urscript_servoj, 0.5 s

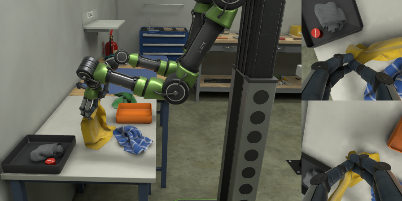R joints -6 4 103 14 -53 155, 604 -146 181, 28 0 -96, -86 -44 -25, 0, tips 0 -5 145, 12 4 146, -12 5 147. L joints -8 19 87 36 -102 76, 604 89 180, 27 1 -96, -42 -90 -13, 0, tips 0 3 143, 12 -5 146, -12 -3 147. Torso joints 749. Base. Camera 330 1184 686, 0 -93 -37, -100 -1 1
servoj([-0.1112, 0.0659, 1.7904, 0.2437, -0.9272, 2.7039]) # right
rq_move(255) # right
set_thumb([0.000, -0.005, 0.145]) # right
set_index([0.012, 0.004, 0.146]) # right
set_middle([-0.012, 0.005, 0.147]) # right
servoj([-0.1417, 0.3241, 1.5261, 0.6288, -1.7750, 1.3253]) # left
rq_move(255) # left
set_thumb([0.000, 0.003, 0.143]) # left
set_index([0.012, -0.005, 0.146]) # left
set_middle([-0.012, -0.003, 0.147]) # left
set_torso([0.749])
set_base([0.000, 0.000, 0.0000])

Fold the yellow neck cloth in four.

servoj([-0.1135, 0.1419, 1.6081, 0.2276, -0.8254, 2.7361]) # right
rq_move(254) # right
set_thumb([0.000, 0.014, 0.134]) # right
set_index([0.012, -0.012, 0.138]) # right
set_middle([-0.012, -0.012, 0.138]) # right
servoj([-0.1329, 0.4186, 1.2969, 0.6058, -1.7170, 1.1987]) # left
set_thumb([0.000, -0.014, 0.134]) # left
set_index([0.012, 0.009, 0.139]) # left
set_middle([-0.012, 0.013, 0.138]) # left
